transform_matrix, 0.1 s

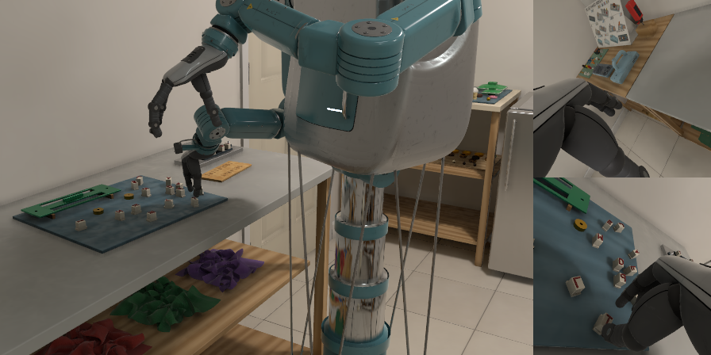R 280 -326 903, -1 -1 -100, -11 -99 1, 15, tips 15 26 124, 16 68 125, 6 44 74. L 470 56 1169, 0 0 -100, -100 0 0, 96, tips 15 12 123, 21 -106 124, 4 -106 125. Base. Camera 915 1009 1406, -51 -80 -31, -84 54 0
right matrix: 0.993 -0.114 -0.005 0.280 -0.114 -0.993 -0.007 -0.326 -0.004 0.008 -1.000 0.903; gripper: 0.015; thumb: 0.015 0.026 0.124; index: 0.016 0.068 0.125; middle: 0.006 0.044 0.074
left matrix: 0.001 -1.000 0.000 0.470 -1.000 -0.001 0.001 0.056 -0.001 0.000 -1.000 1.169; gripper: 0.096; thumb: 0.015 0.012 0.123; index: 0.021 -0.106 0.124; middle: 0.004 -0.106 0.125
base: 0.000 0.000 0.000

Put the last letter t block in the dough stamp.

right matrix: 0.994 -0.113 0.001 0.281 -0.113 -0.994 -0.004 -0.325 0.001 0.004 -1.000 0.902; index: 0.015 0.067 0.125; middle: 0.006 0.043 0.074
left matrix: 0.001 -1.000 0.000 0.470 -1.000 -0.001 0.000 0.056 0.000 0.000 -1.000 1.169
